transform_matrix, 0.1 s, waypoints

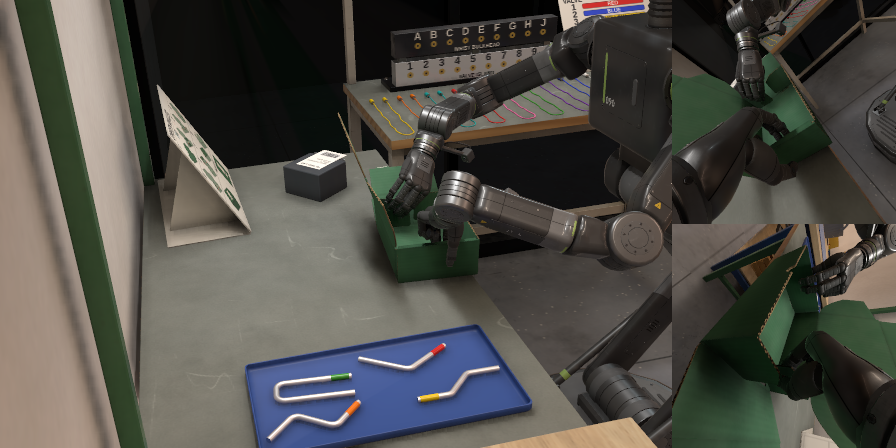R 525 -117 896, 55 -10 -83, 18 98 0, 0, tips 14 38 123, 18 51 126, 5 50 124, -12 48 120, -27 53 109. L 500 116 910, -1 -14 -99, 9 99 -14, 41, tips 15 -20 124, 24 -76 126, 6 -76 125, -10 -40 66, -21 -39 59. Base. Camera 959 1402 1646, -17 -88 -44, -98 21 -6
right matrix: -0.814 0.184 0.551 0.525 0.153 0.983 -0.103 -0.117 -0.561 0.001 -0.828 0.896; gripper: 0.000; thumb: 0.014 0.038 0.123; index: 0.018 0.051 0.126; middle: 0.005 0.050 0.124; ring: -0.012 0.048 0.120; little: -0.027 0.053 0.109
left matrix: -0.996 0.086 -0.010 0.500 0.087 0.987 -0.137 0.116 -0.002 -0.137 -0.991 0.910; gripper: 0.041; thumb: 0.015 -0.020 0.124; index: 0.024 -0.076 0.126; middle: 0.006 -0.076 0.125; ring: -0.010 -0.040 0.066; little: -0.021 -0.039 0.059
base: 0.000 0.000 0.000

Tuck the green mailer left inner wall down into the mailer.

right matrix: -0.818 0.185 0.544 0.525 0.155 0.983 -0.102 -0.117 -0.554 0.001 -0.833 0.896; gripper: 0.001; thumb: 0.018 0.067 0.109; index: 0.019 0.034 0.118; middle: 0.004 0.044 0.121; ring: -0.011 0.044 0.119; little: -0.026 0.052 0.109
left gripper: 0.029; thumb: 0.015 -0.025 0.124; index: 0.024 -0.067 0.126; middle: 0.006 -0.068 0.125; little: -0.021 -0.038 0.059
base: 0.001 0.000 0.000
